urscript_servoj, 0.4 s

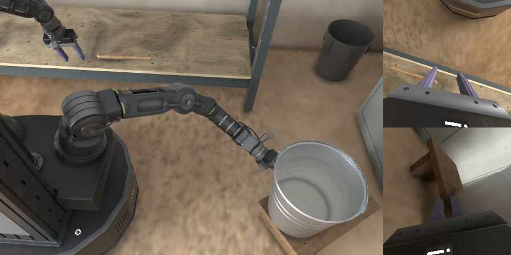R joints 57 81 -38 48 -80 40 -114, 112 -902 151, -51 -79 -35, -36 -18 92, 21. L joints -34 25 -8 115 -28 38 52, 484 11 395, 24 -7 -97, -6 99 -9, 59. Torso joints 9. Camera -468 -527 1219, 60 3 -80, 6 -100 2
servoj([0.9882, 1.4224, -0.6667, 0.8448, -1.3876, 0.6910, -1.9956]) # right
rq_move(206) # right
servoj([-0.6006, 0.4448, -0.1343, 2.0056, -0.4963, 0.6578, 0.9048]) # left
rq_move(118) # left
set_torso([0.009])

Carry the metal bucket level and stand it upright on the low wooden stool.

servoj([1.0140, 1.4398, -0.6724, 0.8143, -1.3829, 0.7075, -2.0090]) # right
rq_move(210) # right
servoj([-0.6009, 0.4458, -0.1340, 2.0033, -0.4957, 0.6593, 0.9052]) # left
